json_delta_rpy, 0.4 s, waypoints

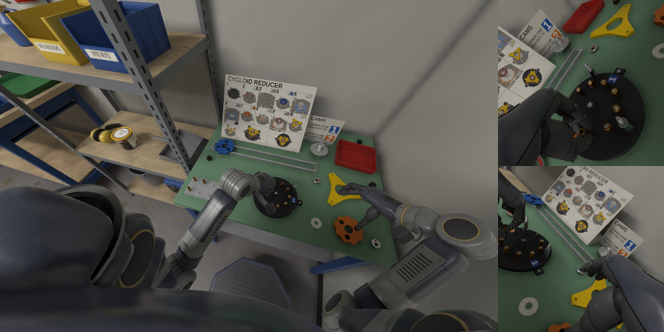R 390 -238 128, 4 25 -97, 86 48 16, 96, tips 15 -12 123, 21 106 124, 4 106 125, -13 107 122, -28 104 102. L 394 43 58, 0 0 -100, -87 49 0, 3, tips 15 -37 124, 23 -55 125, 6 -56 126, -10 -43 56, -22 -42 51. Base. Head 16 54. Camera 103 20 643, 56 16 -81, 28 -96 0

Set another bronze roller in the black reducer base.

{"right": {"position": {"x": -0.2, "y": 0.1, "z": 0.1}, "rotation": {"roll": -0.1, "pitch": 0.0, "yaw": 0.0}}, "left": {"position": {"x": -0.7, "y": 0.4, "z": -20.7}, "grip": 0.00, "thumb": {"thumb_x": -0.3, "thumb_y": -7.0, "thumb_z": -2.0}, "index": {"index_x": -0.3, "index_y": 2.6, "index_z": -0.8}, "middle": {"middle_x": -0.2, "middle_y": 4.6, "middle_z": -2.0}, "ring": {"ring_x": -0.3, "ring_y": 0.1, "ring_z": -0.3}, "little": {"little_x": 0.5, "little_y": 0.0, "little_z": -0.1}}, "base": {"forward": 0.1, "left": 0.1, "turn_left": 0.0}}
